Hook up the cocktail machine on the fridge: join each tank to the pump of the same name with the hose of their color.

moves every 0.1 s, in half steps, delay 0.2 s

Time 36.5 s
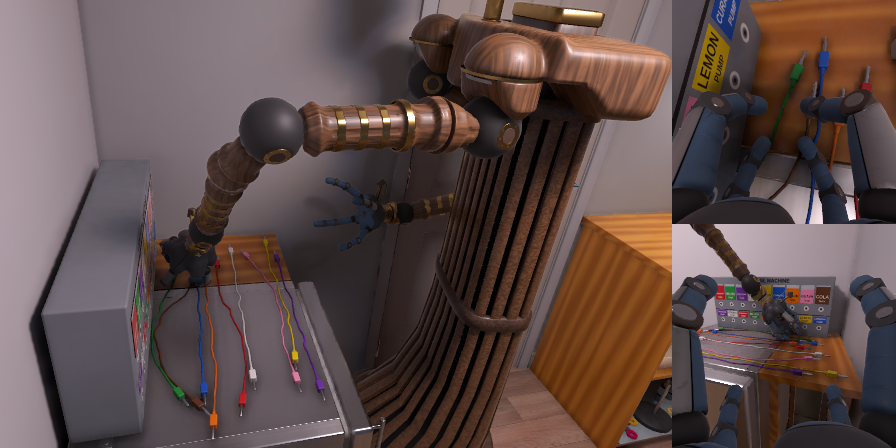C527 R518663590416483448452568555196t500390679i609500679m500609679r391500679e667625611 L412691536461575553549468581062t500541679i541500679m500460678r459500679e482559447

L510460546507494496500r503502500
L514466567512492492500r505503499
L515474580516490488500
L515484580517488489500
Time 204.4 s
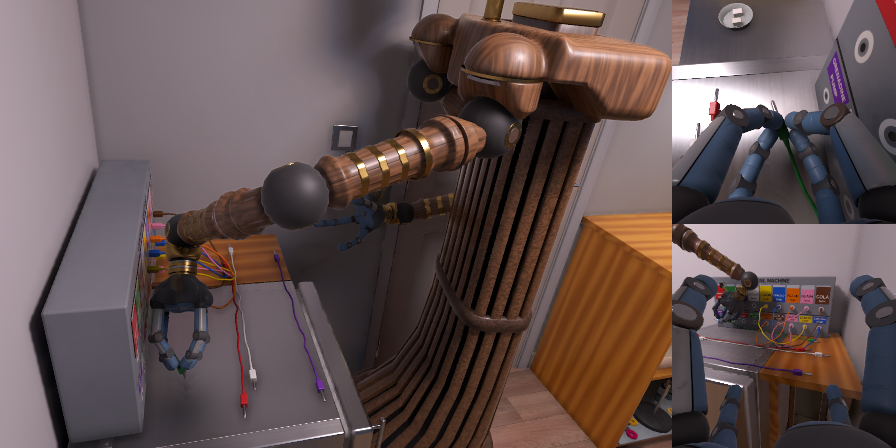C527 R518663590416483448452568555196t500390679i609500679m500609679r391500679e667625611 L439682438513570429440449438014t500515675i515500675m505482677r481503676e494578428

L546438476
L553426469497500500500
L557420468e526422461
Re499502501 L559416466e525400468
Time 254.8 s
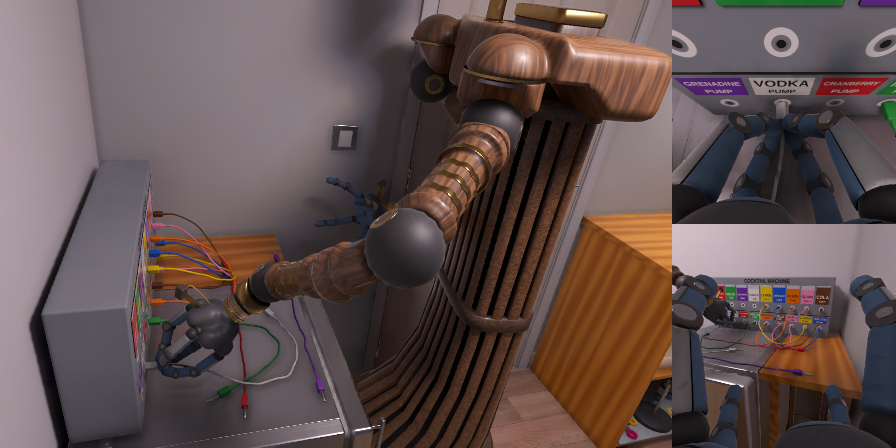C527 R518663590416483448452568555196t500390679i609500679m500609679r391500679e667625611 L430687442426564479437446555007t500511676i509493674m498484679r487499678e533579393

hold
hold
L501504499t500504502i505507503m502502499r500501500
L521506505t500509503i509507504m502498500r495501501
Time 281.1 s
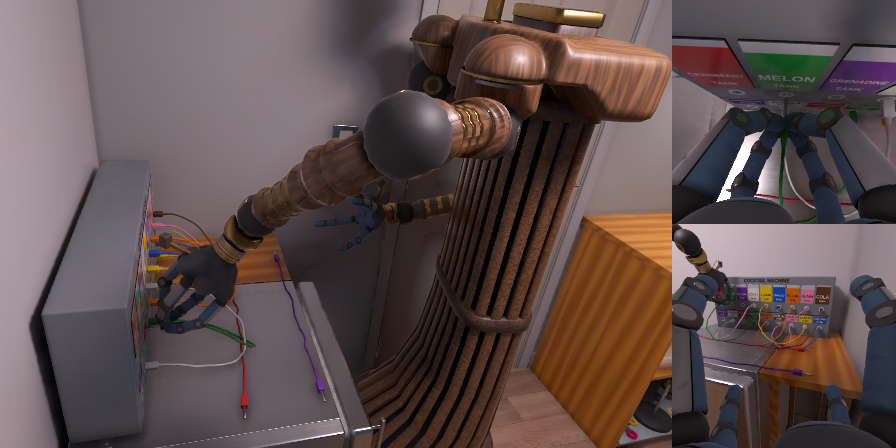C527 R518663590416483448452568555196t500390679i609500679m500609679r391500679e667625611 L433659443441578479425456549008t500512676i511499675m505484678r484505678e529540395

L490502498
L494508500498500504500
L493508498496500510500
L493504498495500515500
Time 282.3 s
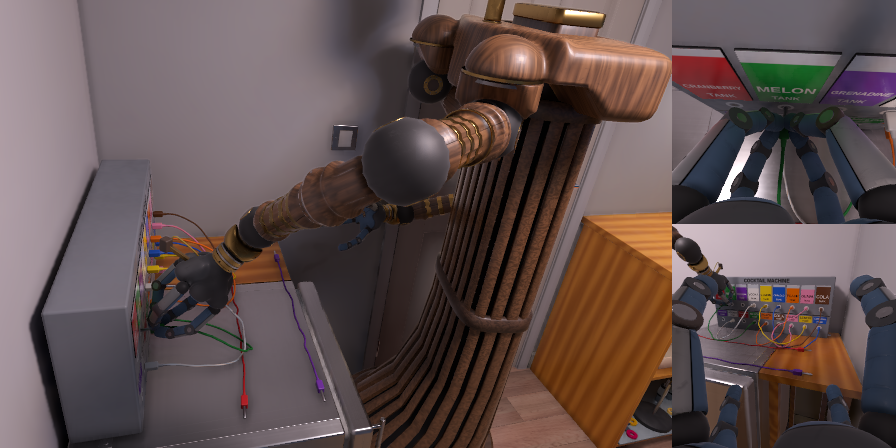C527 R518663590416483448452568555196t500390679i609500679m500609679r391500679e667625611 L429660441434571477429450551008t500512676i511499675m505484678r484505678e529548393

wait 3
Lt500499499i498501499m495508496r509495495
Lt500503501i503501502m495503499r504495498
L499498501
L496498501
Lt500498499i497500499m496508496r509496496
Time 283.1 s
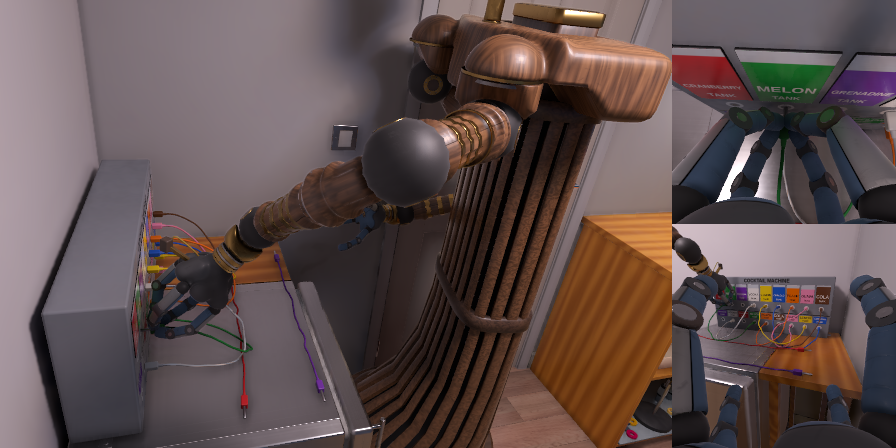C527 R518663590416483448452568555196t500390679i609500679m500609679r391500679e667625611 L429660441433571477429450551011t500513677i513500676m504483678r483504679e529548393

Lt500495498i494500497m496512494r512497494
hold
hold
Lt500503501i503501501m496504498r505496498
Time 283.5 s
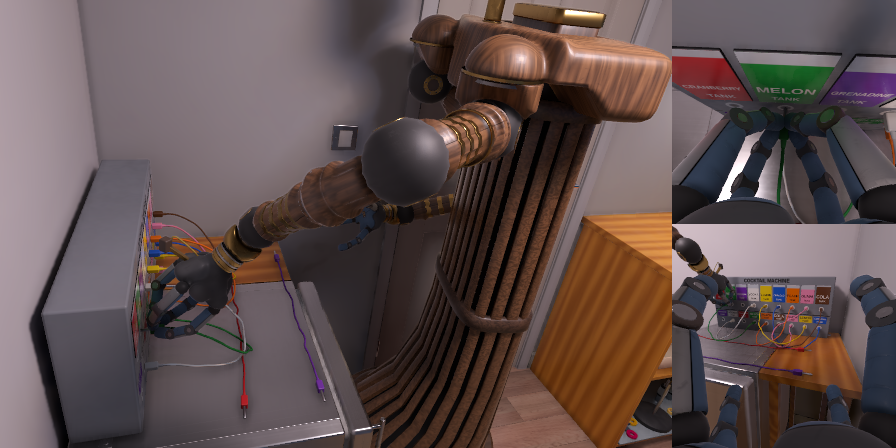C527 R518663590416483448452568555196t500390679i609500679m500609679r391500679e667625611 L429661441434571477429450551009t500512676i511500675m504483678r483504679e529548394

hold
Lt500502501r505496498
Lt500496498i495500497m496511494r511496494
L497502500t500489494i485500491m496521488r521497487
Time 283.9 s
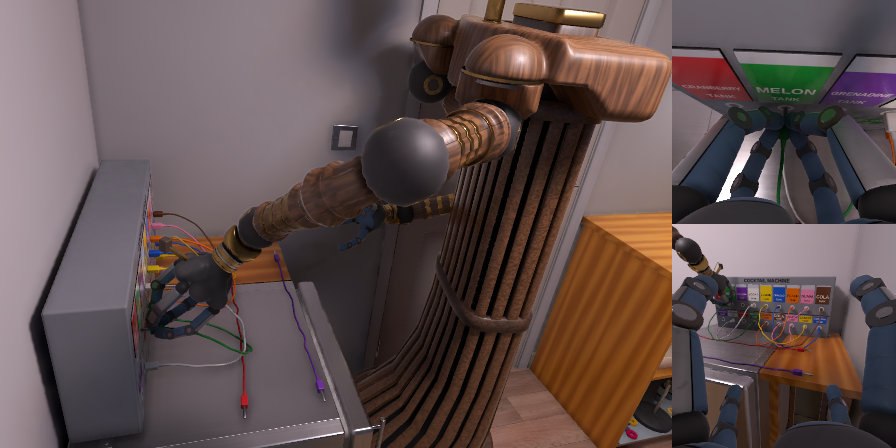C527 R518663590416483448452568555196t500390679i609500679m500609679r391500679e667625611 L429661441434571477429450551012t500514677i514500676m504482679r483503679e529548394

L494502500t500484490i477500485m496530481r530497480
L492500500t500491494i486501491m495522487r522496486
L490500498t500487492i480501486m495527482r528495482
L490500498i480501486m495527482r528494481
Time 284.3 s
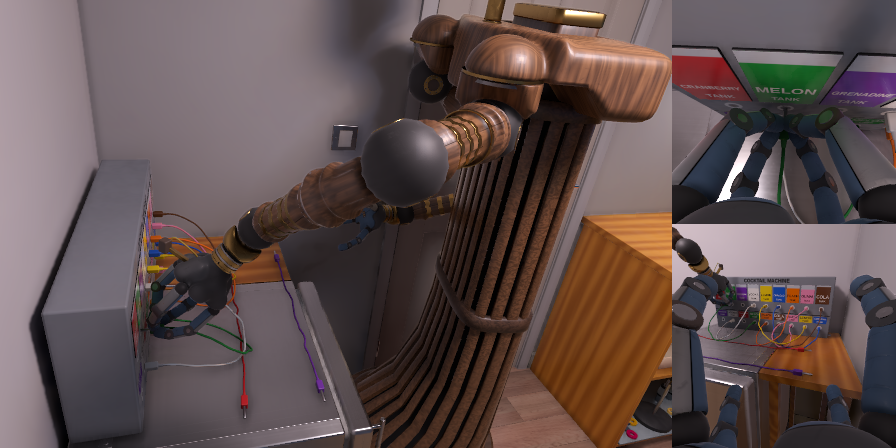C527 R518663590416483448452568555196t500390679i609500679m500609679r391500679e667625611 L429661441434571477429450551006t500510675i510499674m505485677r485505677e529549394

L490500498
hold
hold
L497500500t500493496i488501493m497516491r516497491
Lt500499499i499500499m500502499r502500499
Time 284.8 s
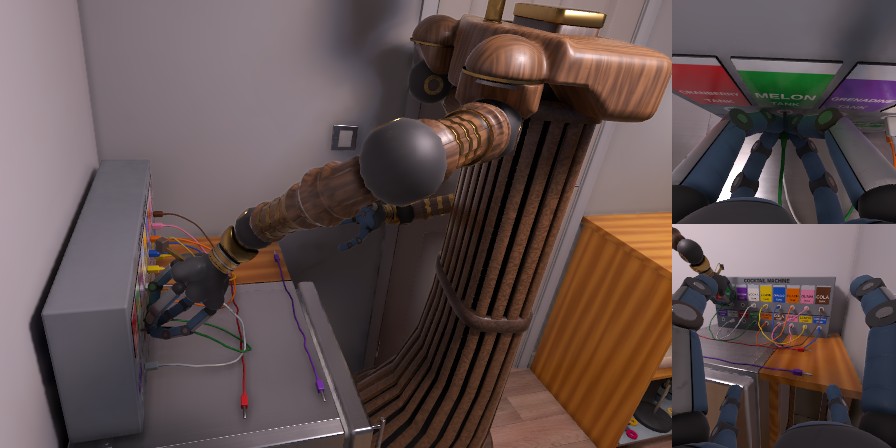C527 R518663590416483448452568555196t500390679i609500679m500609679r391500679e667625611 L427661441433571477430450551005t500509675i510499674m505485677r485505677e528549394

Lt500501500i501500500m500499500r499500500
L497498500t500502500i502500500m500499500r499500500
Lt500502500i502500500m499499500r498500500
L504498502t500499499i499500499m499501499r501500499
L521504508498504504500t500505500i504500500m499496499r496499499
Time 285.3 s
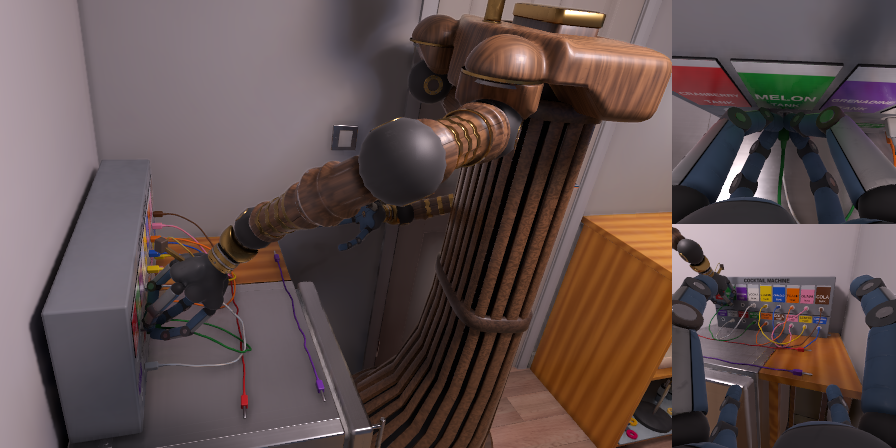C527 R518663590416483448452568555196t500390679i609500679m500609679r391500679e667625611 L427661441433571477430450551010t500512675i512499675m505482678r483505678e528548394

L538510514497506508500t500504504i505501505m495498501r498494501
L549512517497506511500t500506504i504501505r497494502
L549510517497506511500t500504502i501501503m497498501r498496501
L532506511498504507500t500498499i497500498m499502499r502499499
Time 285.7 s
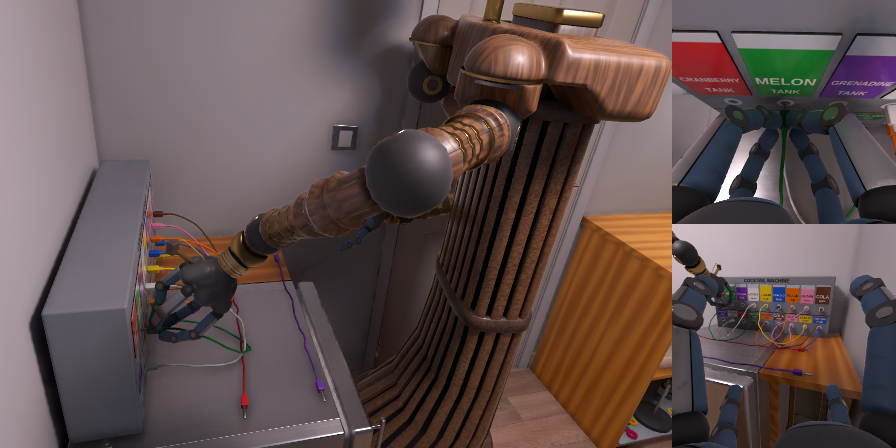C527 R518663590416483448452568555196t500390679i609500679m500609679r391500679e667625611 L431662442430568478433448553019t500518679i517499678m502480678r480502678e531551392

L513502507t500496499m500503499r504500499
L501500504t500496499
L497498503t500497500i498500501m500503501r503500501
L492496500m500503501r503500501
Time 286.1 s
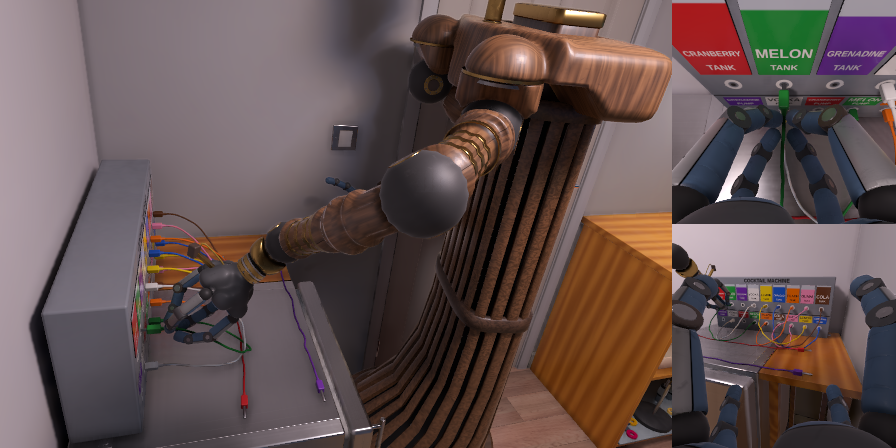C527 R518663590416483448452568555196t500390679i609500679m500609679r391500679e667625611 L437664444427565479437446555016t500517679i516500677m500481678r482500678e535556389

L486496497t500501500i501500501m500501500r501500500
L482498495t500498499i498500499m500503498r503500498
L480498497r503500498
L475498494
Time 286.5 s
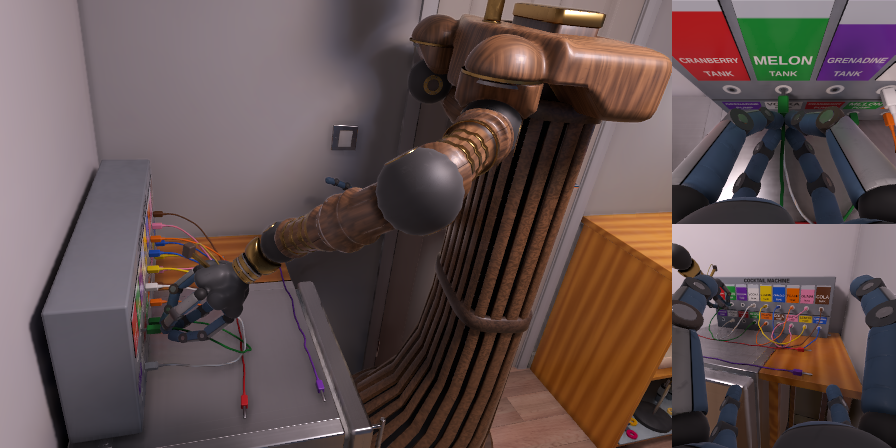C527 R518663590416483448452568555196t500390679i609500679m500609679r391500679e667625611 L435663443427565479436446555011t500515678i513498677m500484679r484500679e534556390

L470498492t500500501
L468500489
L466502488
L475502491
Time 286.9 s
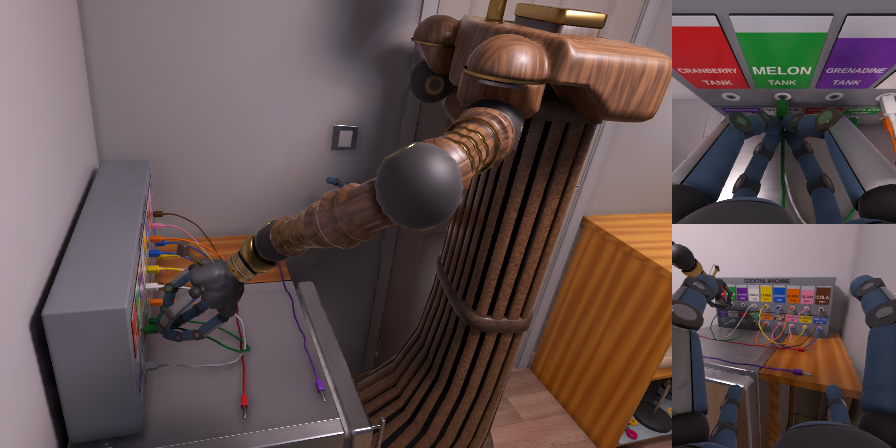C527 R519663590416483448452568555196t500390679i609500679m500609679r391500679e667625611 L432663443427565479437446555008t500511677i511494676m499483678r486499677e533555391

hold
hold
hold
L501506499t500504502i504504502m501502499r499501500
L521506502t500509503i509504503m501498500r495501501
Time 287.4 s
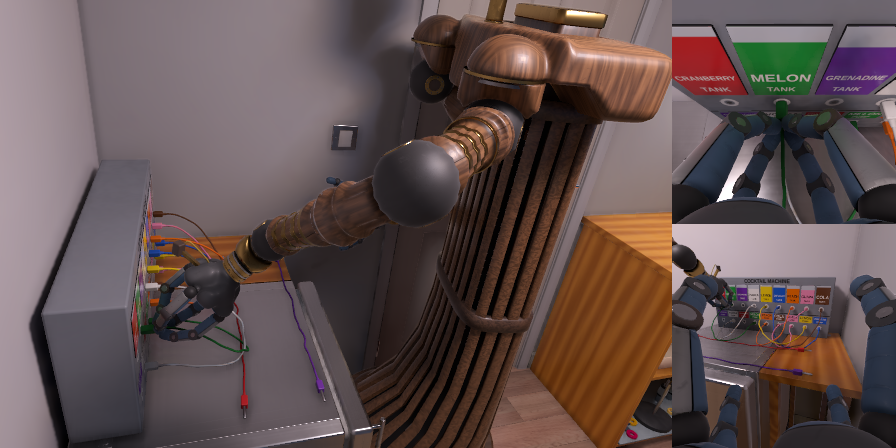C527 R519663590416483448452568555196t500390679i609500679m500609679r391500679e667625611 L430662443427565479437446555007t500509676i510493675m499483678r486499677e532555391

L528504506t500514502i513504503m501492500r489501501
L529494511t500513501i512504502m500490501r488500502
L531482512499498501500t500508500r492500501
L535474514499494501500
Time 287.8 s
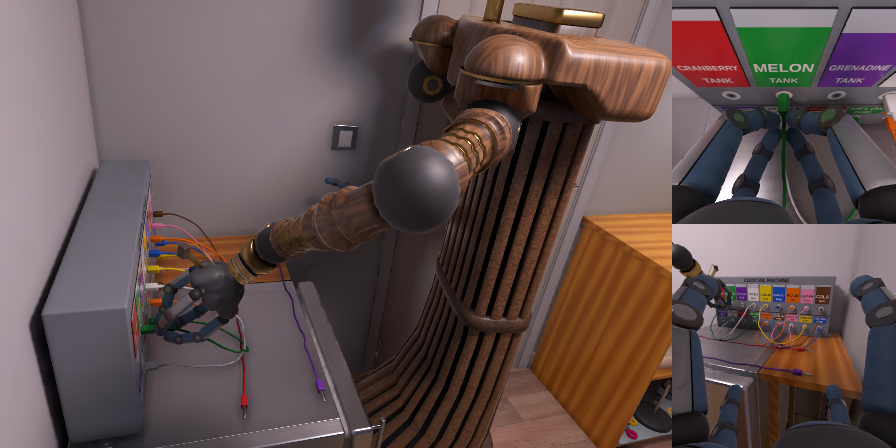C527 R517663590416483448452568556196t500390679i609500679m500609679r391500679e667625611 L433664443427565479437446555018t500519679i518497678m500481678r482500678e534556390

L538474514500484500500i502500500
L538478514501472499500e486514505
Re500500500 L536484512500466497500e476530512
L537492509500462497500
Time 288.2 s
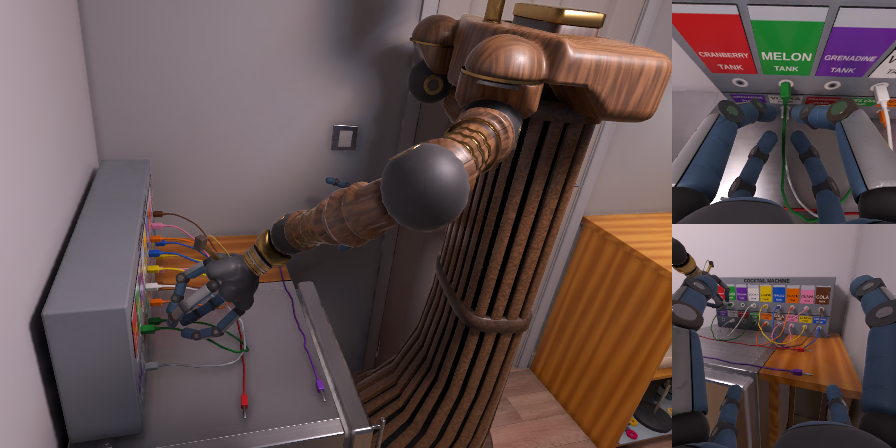C527 R518663590416483448452568555196t500390679i609500679m500609679r391500679e667625611 L441659445428564475434446551033t500527679i526500679m500474679r474500679e535554389

L537500507500460497500
L534500507499460499500
L535508505499460499500
L532512502500460500500
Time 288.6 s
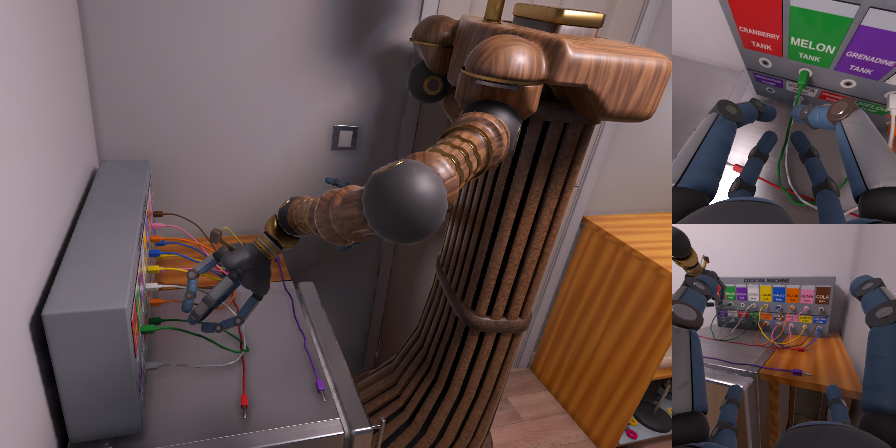C527 R518663590416483448452568555196t500390679i609500679m500609679r391500679e667625611 L449657446438566457421446531034t500527679i527500679m500473679r474500679e530562392

L531516501501460499500
L528518501500460497500t500503500i503500500m500497500r497500500
L528520501499460499500t500508500i508500500m500492500r492500500e474548525
L527520499499460499500t500513500i513500500m500487500r486500500e462520530
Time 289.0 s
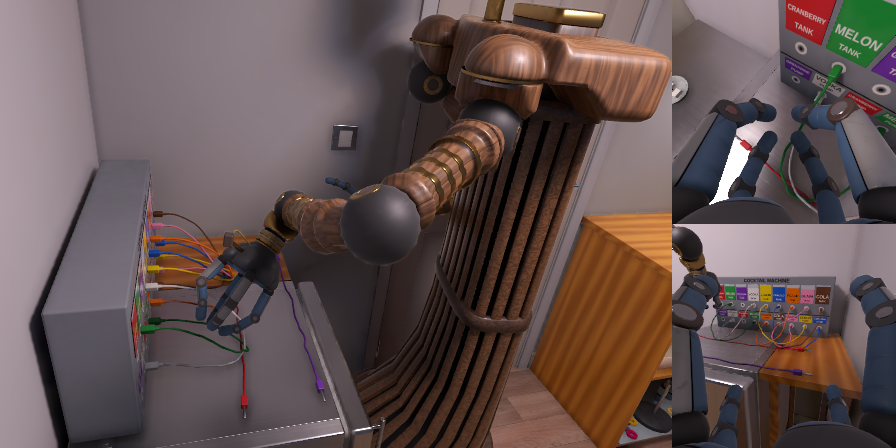C527 R518663590416483448452568555196t500390679i609500679m500609679r391500679e667625611 L457660445454567442415447506034t500527679i527500679m500473679r474500679e524574397

L527520499501462499500i511500500m500489500e455494534
L524520499501462499500t500506500e457482530
L524522496501460499500e460484530
L523524495501460499500e464486529
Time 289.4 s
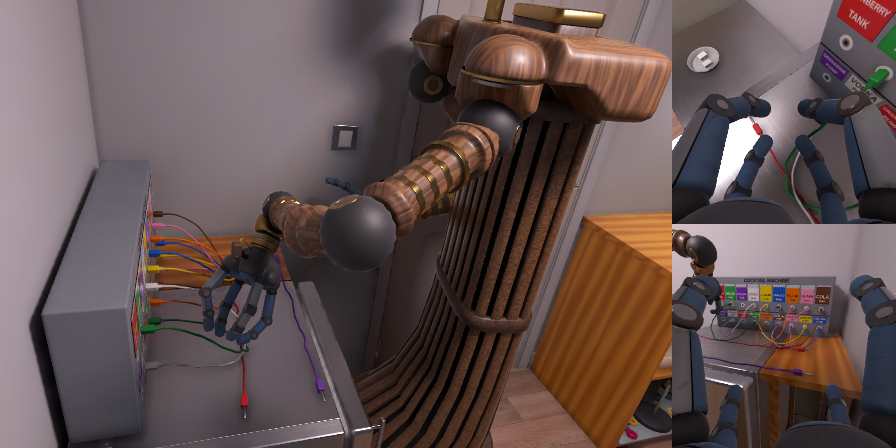C527 R518663590416483448452568556196t500390679i609500679m500609679r391500679e667625611 L463665444474568431417448480057t500539679i538500679m500462679r462500679e517579403

L521524493501462499500e467480526
L520524492501462499500e470482526
L519528491501464499500e478486518
L516532488503470500500e484492515
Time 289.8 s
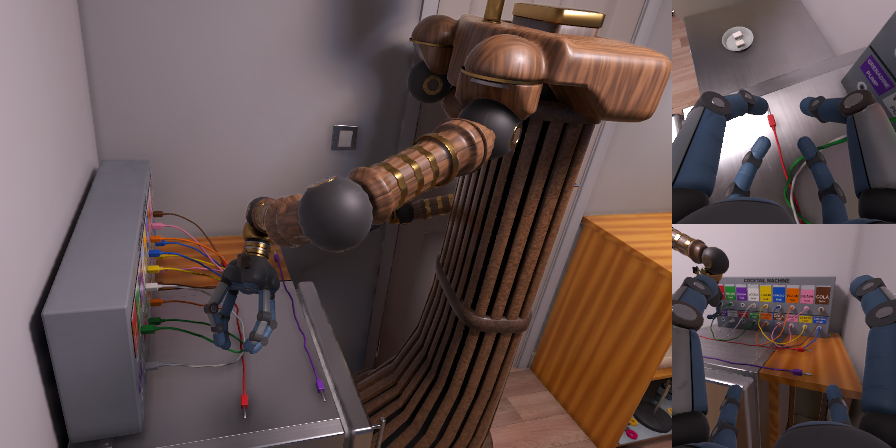C527 R518663590416483448452568555196t500390679i609500679m500609679r391500679e667625611 L469671442495569427427448456061t500541679i540500679m500460679r459500679e509575409

L512532483503480500500e490492510
L507528485501490499500e496498504
L504514493e499502501
hold
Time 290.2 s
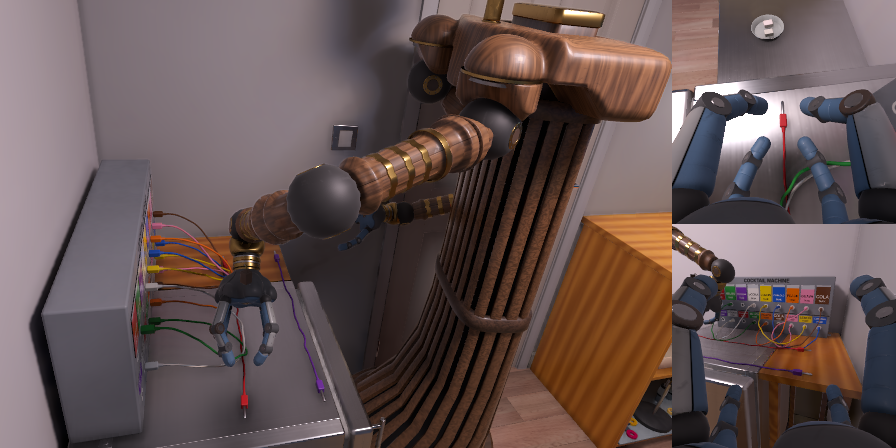C527 R518663590416483448452568555196t500390679i609500679m500609679r391500679e667625611 L472678439512569429438449440061t500541679i540500679m500460679r459500679e505572412

L501498501
hold
hold
hold
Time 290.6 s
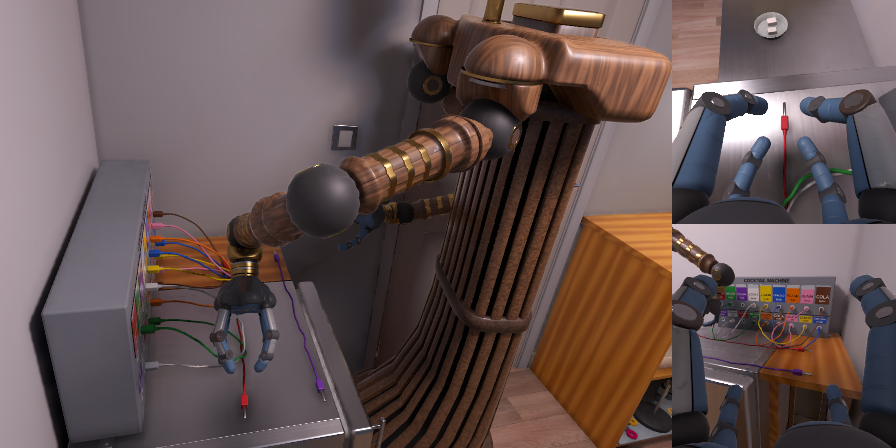C527 R518663590416483448452568555196t500390679i609500679m500609679r391500679e667625611 L473680438513569429439449439061t500541679i540500679m500460679r459500679e505573413

L504506490t500494500i495500500m500505500r506500500
L508516476500498503500t500490500r510500500
L508528470t500495500i495500500m500505500r505500500
L505536470499498501500t500495500i494500500m500506500r506500500
L503540483500498500500i495500500m500505500
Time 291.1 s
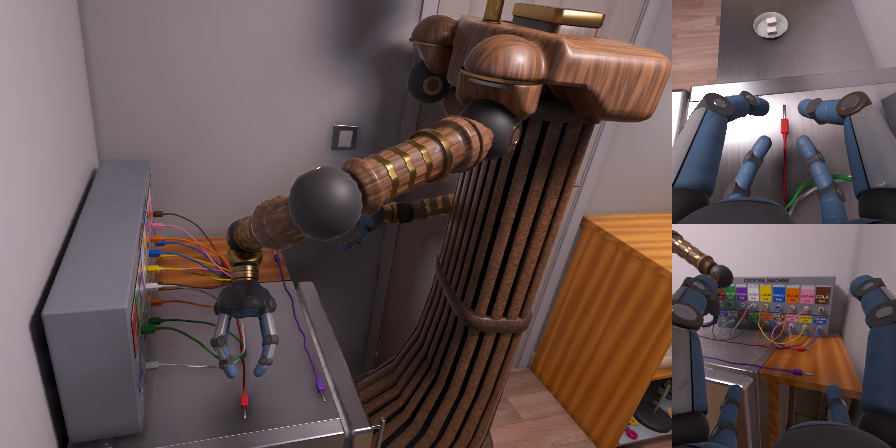C527 R518663590416483448452568555196t500390679i609500679m500609679r391500679e667625611 L473682435513570429440449439053t500535679i537500679m500463679r464500679e506573411

L502540496t500497499i496500498m500504498r505500498
L501530501t500499500i498500500m500502500r501500500
L503520503t500497500i497500500m500503500r503500500
L503514503t500492501i492500501m500508501r508500501
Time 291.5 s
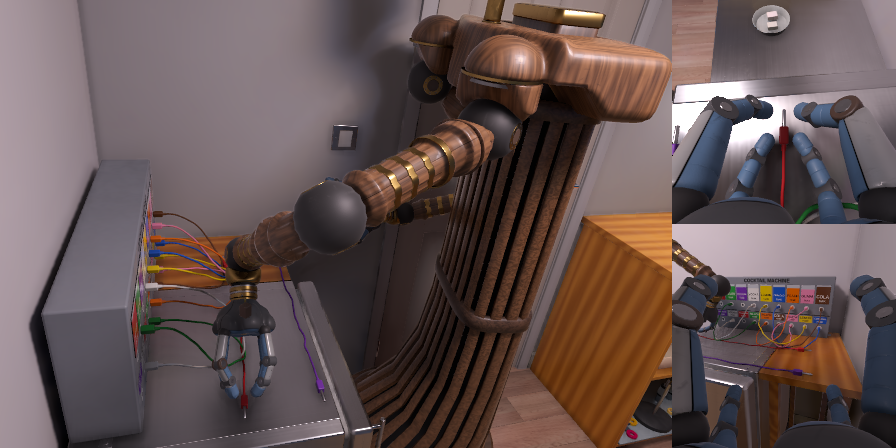C527 R518663590416483448452568556196t500390679i609500679m500609679r391500679e667625611 L474691431514570430440449438042t500530679i531500679m500469679r470500679e508579411

L501510504t500488500i488500500m500512500r512500500
L500506506t500489500i488500500m500512500r512500500
L500504506t500497498i495500498m500504498r505500498
Lt500494497i491500495m499509495r510499495
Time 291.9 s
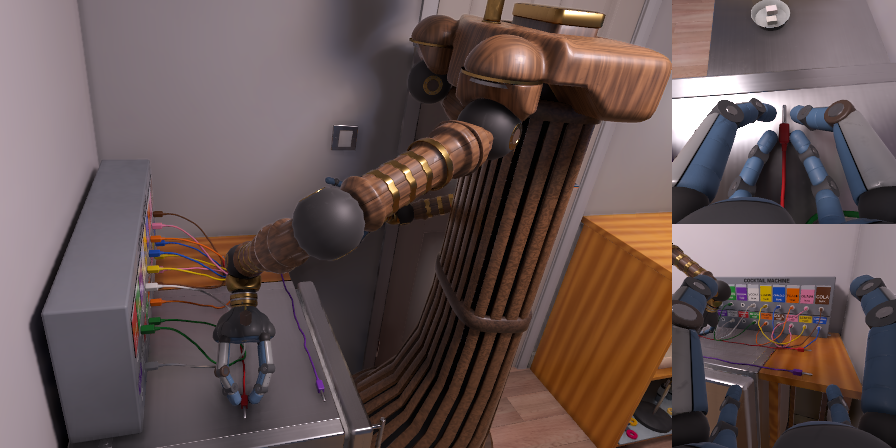C527 R518663590416483448452568555196t500390679i609500679m500609679r391500679e667625611 L474695431514570430440449438026t500522679i524500679m500477679r477500679e508582412

L501500501t500492496i489500494m498513493r513498493
hold
L503496503
L501490504
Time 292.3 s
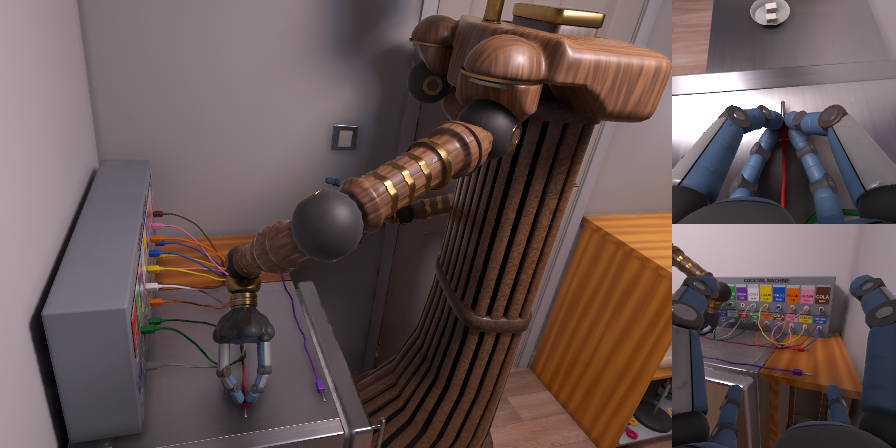C527 R518663590416483448452568555196t500390679i609500679m500609679r391500679e667625611 L474696432514570430440449438011t500513676i513500675m504482677r483504678e507582412

L500482506
L501472507
L501464510e494476500
L500458511
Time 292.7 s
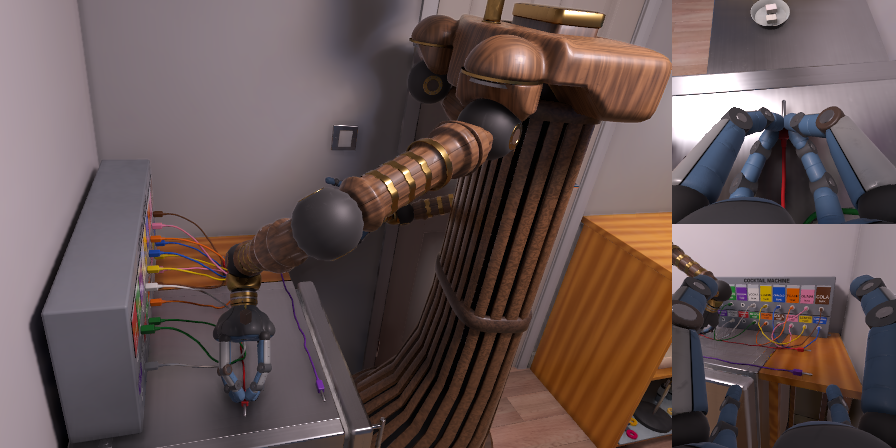C527 R518663590416483448452568555196t500390679i609500679m500609679r391500679e667625611 L474694432514570430440449438009t500512676i512500675m505483677r484504678e507581412

L500454511
L500462508
L501478507
L501488504
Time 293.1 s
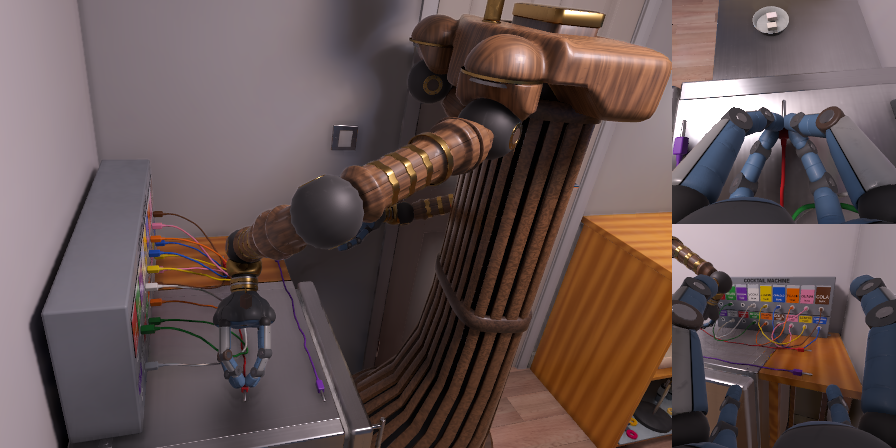C527 R518663590416483448452568555196t500390679i609500679m500609679r391500679e667625611 L473685434513570430440449438009t500512676i512500675m505483677r484504678e507576411

hold
hold
hold
hold
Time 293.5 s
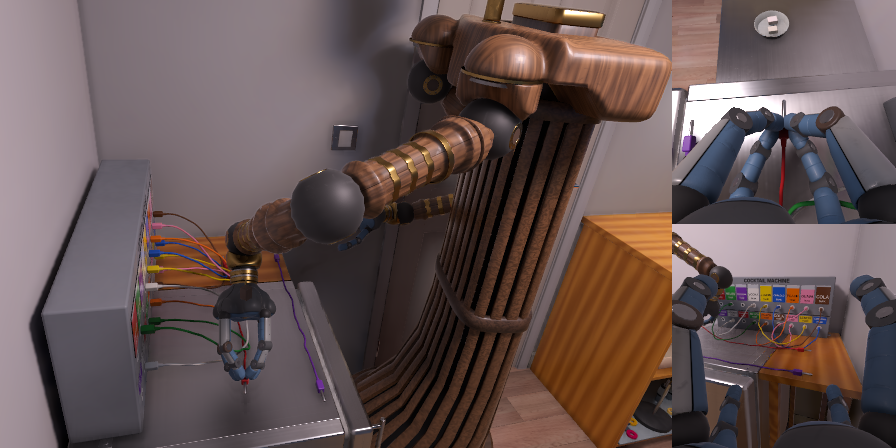C527 R518663590416483448452568555196t500390679i609500679m500609679r391500679e667625611 L473682435514570430440449438009t500512676i512500675m505483677r484504678e507574411

L510486499
L521474493
L540464487497500500500
L561458480
L574454474497498500500
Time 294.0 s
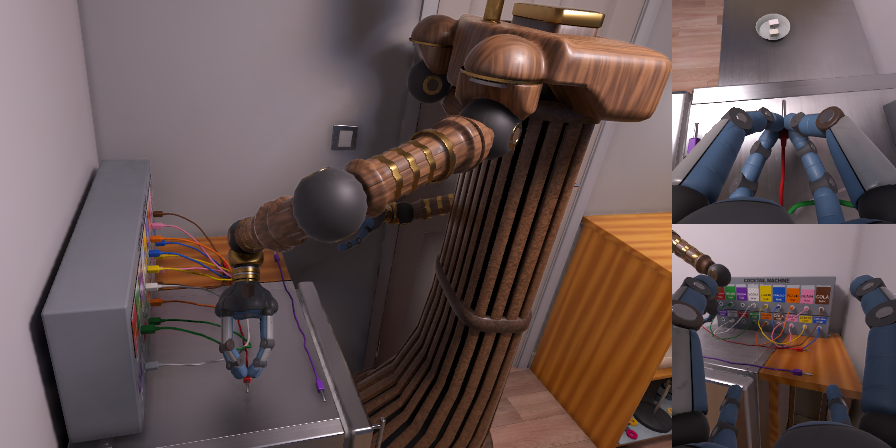C527 R518663590416483448452568555196t500390679i609500679m500609679r391500679e667625611 L475680434514570430440449438009t500512676i511500675m505483677r484504678e508572409

L581452470496498498500e541458464
L581448470
Re500500500 L580446471496500498500e546448467
L580444471e530420482
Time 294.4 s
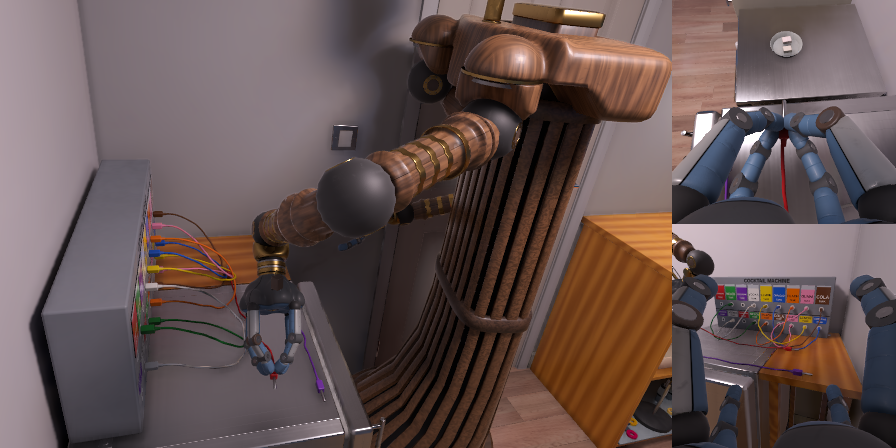C527 R518663590416483448452568555196t500390679i609500679m500609679r391500679e667625611 L490670428514568428441448439009t500512676i511500675m505483677r484504678e517564401

L579442472496498498500e529412487
L577438474496498496500
L574436474496498496500
L566438476496498498500
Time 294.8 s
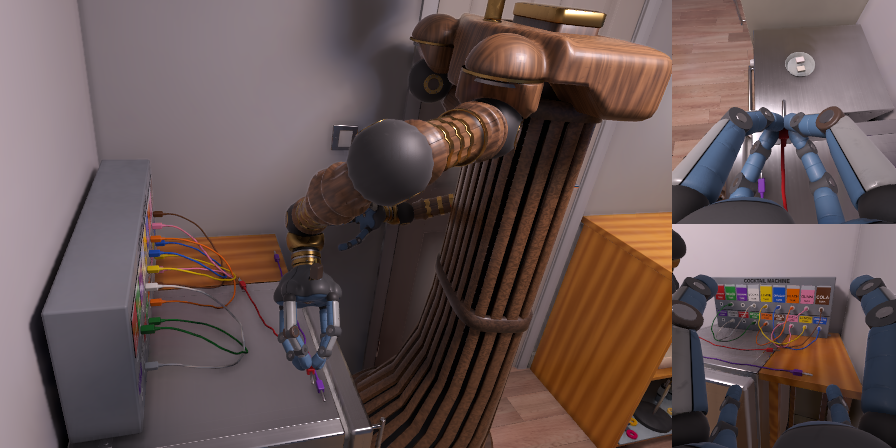C527 R518663590416483448452568555196t500390679i609500679m500609679r391500679e667625611 L508658421513567427440446441009t500512676i511500675m505483677r484504678e526548395

L556448480
L540460487
L526472492
L511486497
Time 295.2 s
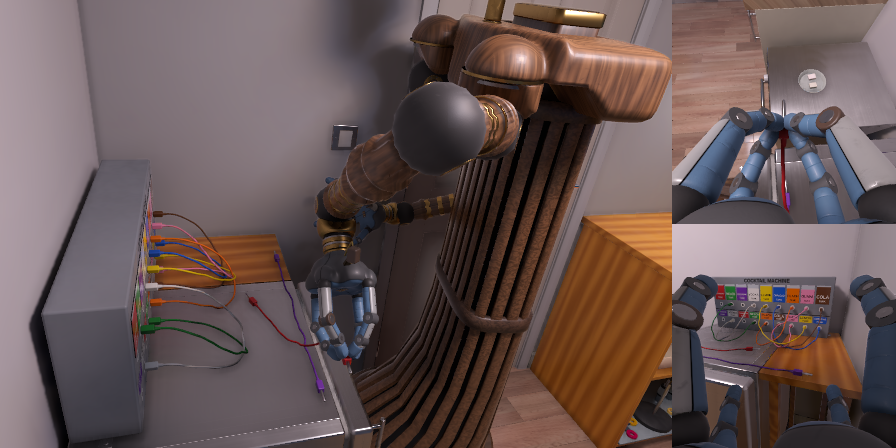C527 R518663590416483448452568555196t500390679i609500679m500609679r391500679e667625611 L521646416514565425440446441009t500512676i511500675m505483677r484504678e538535391

hold
L501500501499500499500
hold
L500498506
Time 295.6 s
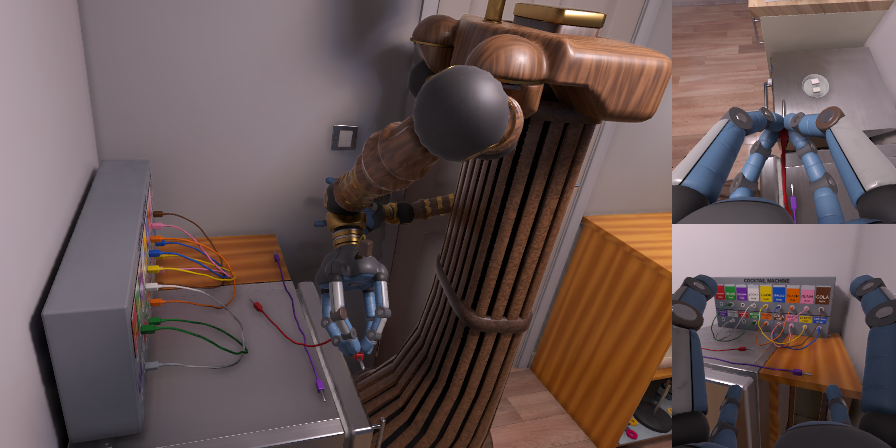C527 R518663590416483448452568555196t500390679i609500679m500609679r391500679e667625611 L526641414514565425440446441009t500512676i511500675m505483677r484504678e542531390

L490498512500504500500
L478502523500512500500
L464516540500522500500
L453528553501528501500
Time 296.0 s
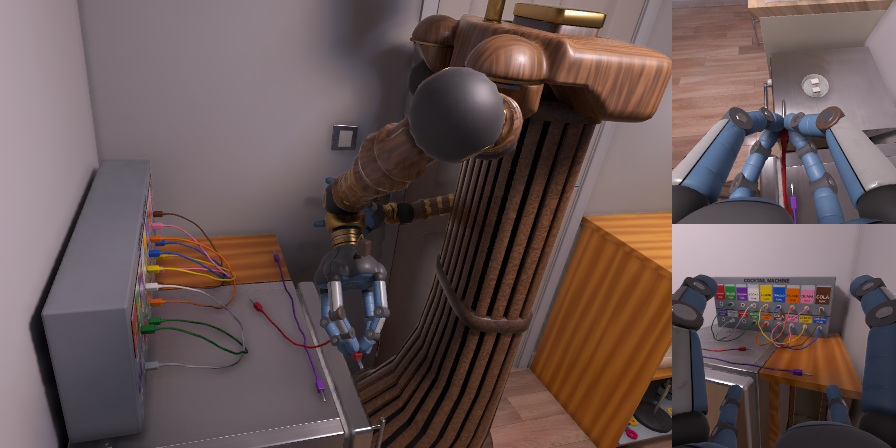C527 R518663590416483448452568555196t500390679i609500679m500609679r391500679e667625611 L525642415514564425439446442009t500512676i511500675m505483677r484504678e540532391

L447536561503534500500
L442540564503536500500
L439544563503536500500
L439544563504538499500
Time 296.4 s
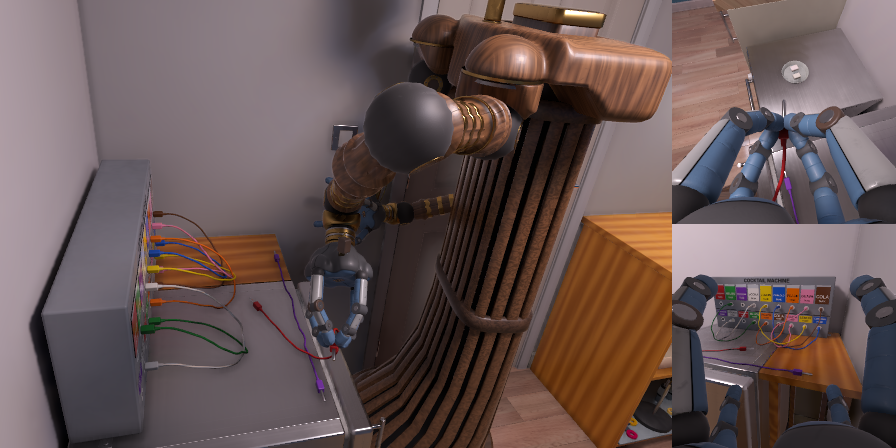C527 R518663590416483448452568556196t500390679i609500679m500609679r391500679e667625611 L514647425498565424428447456009t500512676i511500675m505483677r484504678e526539397

L436542561504538499500
L435542559504538502500
L431540555504538502500
L429540553504538499500
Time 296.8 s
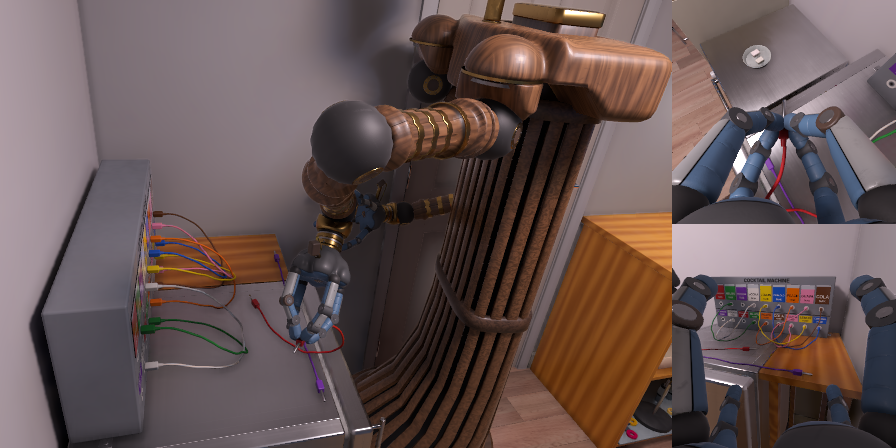C527 R518663590416483448452568556196t500390679i609500679m500609679r391500679e667625611 L499658439478567429418448477008t500512676i511500675m505483677r484504678e511548407

L425538549504538499500
L424538545504538499500
L420536540504538499500e500522500
L418534536504538499500e529548464
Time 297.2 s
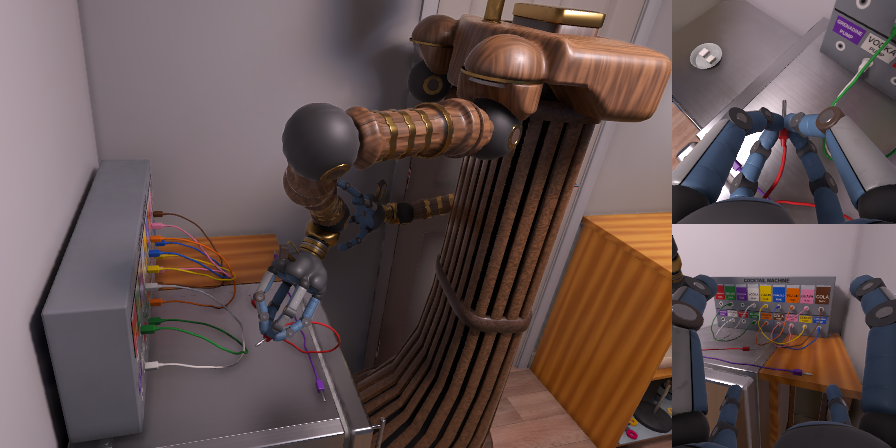C527 R518663590416483448452568556196t500390679i609500679m500609679r391500679e667625611 L482667451459569439414449500008t500512676i511500675m505484677r484504678e501551416

Re499500501 L416534528504536499500e545558449
L410530522504538499500e551556449
L408528516504538499500e551550455
L406524509504538499500e536522468
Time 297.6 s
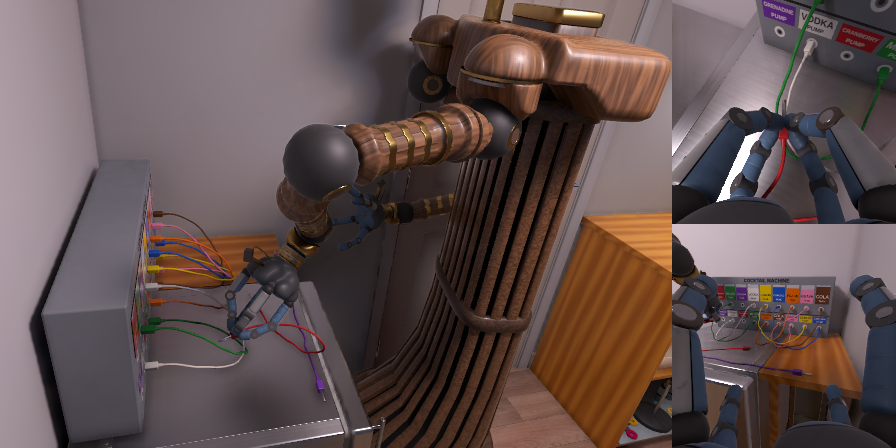C527 R518663590416483448452568555196t500390679i609500679m500609679r391500679e667625611 L465675459447570452415451521008t500512676i511500675m505484677r484504678e504560412

L412518501503536500500e533512471
L422514494503532500500e527504477
L444508490503524500500e519492482
L465502489503516500500e512488489
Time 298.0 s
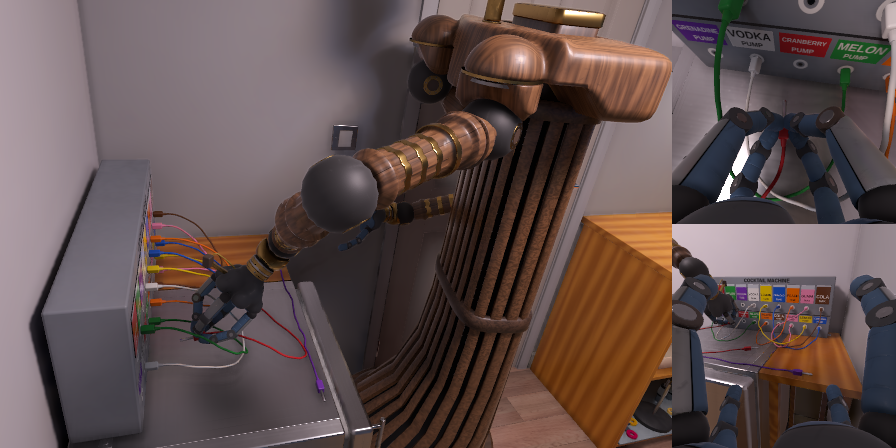C527 R518663590416483448452568555196t500390679i609500679m500609679r391500679e667625611 L441682463437572471424453545008t500512676i511500675m505484677r484504678e511567406

L483500494e507494493
hold
hold
hold
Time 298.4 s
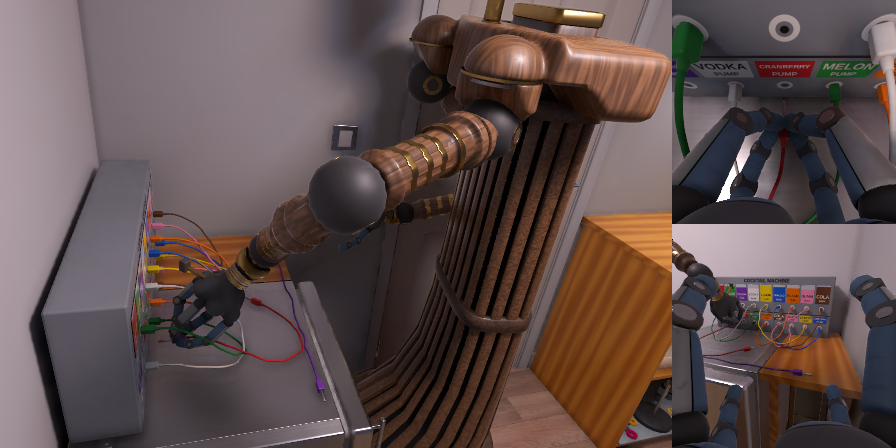C527 R518663590416483448452568555196t500390679i609500679m500609679r391500679e667625611 L432684461435573480430452554008t500512676i511500675m505484677r484504678e513566404

hold
L490492498502500496500
L477486497502500493500
L475488497503500494500
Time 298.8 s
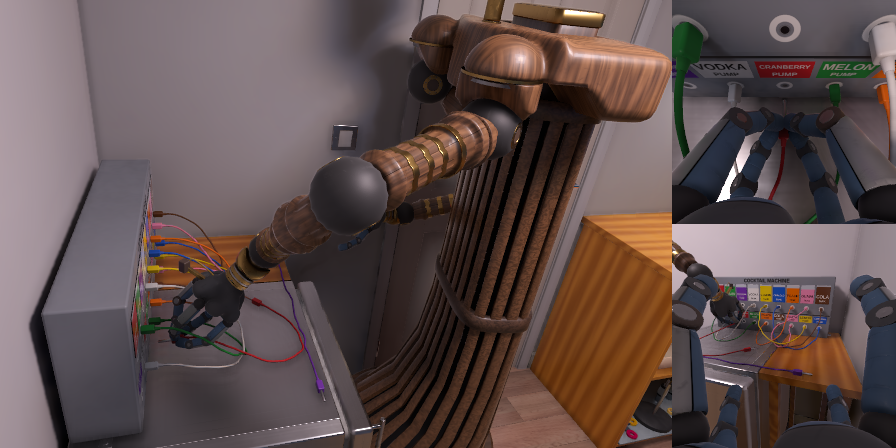C527 R518663590416483448452568555196t500390679i609500679m500609679r391500679e667625611 L432684461435573480430452553008t500512676i511500675m505484677r484504678e513566404

L482496498502500496500
L487504498
L492508500498500504500
L493508498497500511500
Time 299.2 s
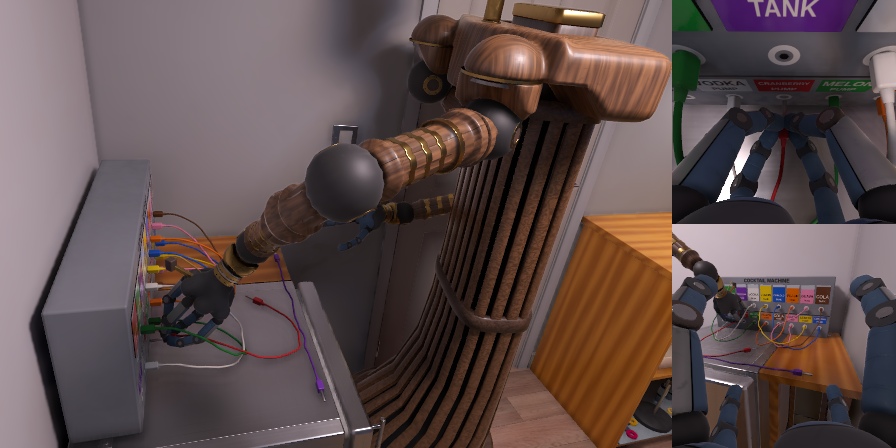C527 R518663590416483448452568555196t500390679i609500679m500609679r391500679e667625611 L427683460438576482428454553008t500512676i511500675m505484677r484504678e511562405

L492504497497500514500
L492502497497500514500
L494500500497500511500t500499499i498501499m495508496r509496496
hold
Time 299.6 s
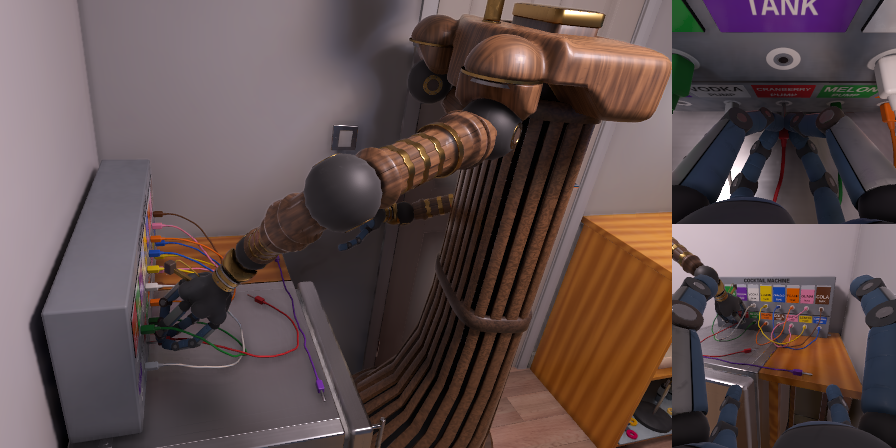C527 R518663590416483448452568555196t500390679i609500679m500609679r391500679e667625611 L425685459433572480431451553008t500511676i511499675m505483677r484504678e512566405

L499498501t500498499i497501498m496509495r510496495
Lt500497499i496500498m496510495
hold
hold
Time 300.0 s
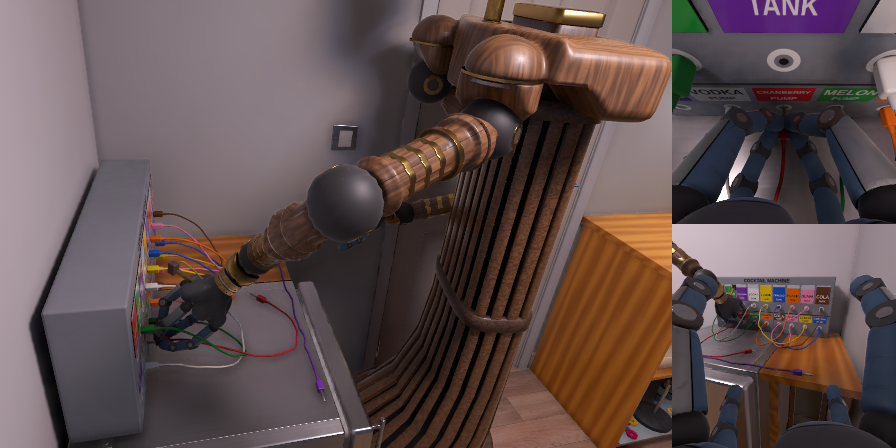C527 R518663590416483448452568555196t500390679i609500679m500609679r391500679e667625611 L424685459430569479434448554009t500512676i511500675m504483677r484504678e512569405

hold
L501498501
hold
hold
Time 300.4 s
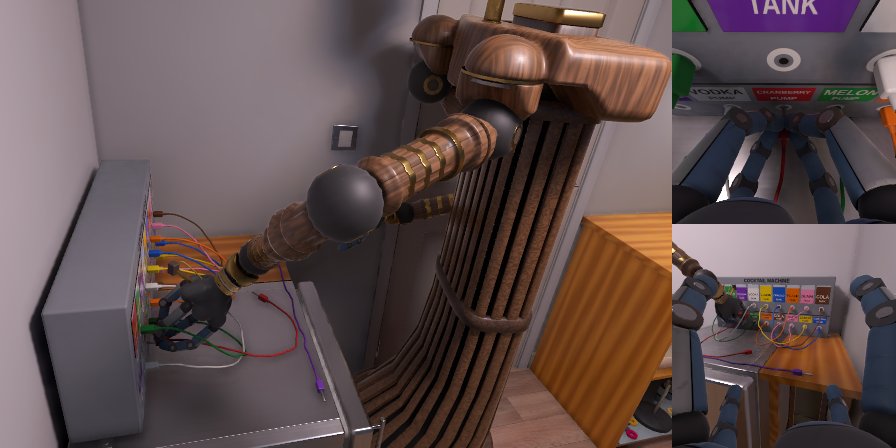C527 R518663590416483448452568555196t500390679i609500679m500609679r391500679e667625611 L424685459430568480434448554008t500511676i511499675m504483677r484504678e512569405

hold
hold
hold
L499498501e503512500
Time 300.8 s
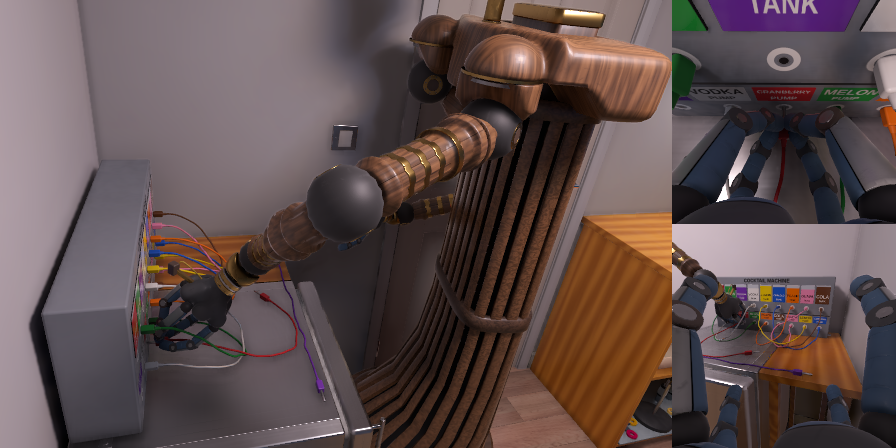C527 R518663590416483448452568555196t500390679i609500679m500609679r391500679e667625611 L424685459430568479434448554008t500511676i511499675m504483677r484504678e513569405

Le510516493
L497498500
hold
hold
